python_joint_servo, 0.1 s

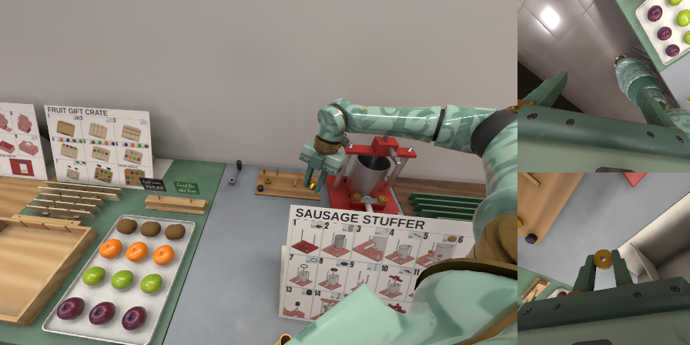R joints 80 73 -90 99 -109 92 65, 405 -390 166, -10 23 -97, -94 -35 1, 26. L joints 137 96 -112 124 152 -139 84, 301 443 342, 0 0 -100, 0 -100 0, 110. Torso joints 404. Base. Camera 116 -41 625, 63 -36 -69, -49 -87 0
right.servo_j([1.401, 1.282, -1.577, 1.720, -1.897, 1.598, 1.130])
right.gripper.move(0.026)
left.servo_j([2.391, 1.672, -1.961, 2.161, 2.649, -2.432, 1.460])
left.gripper.move(0.110)
torso.move(0.404)
base.move(0.000, 0.000, 0.000)

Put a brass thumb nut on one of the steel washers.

right.servo_j([1.494, 1.391, -1.578, 1.777, -2.032, 1.739, 1.000])
right.gripper.move(0.000)
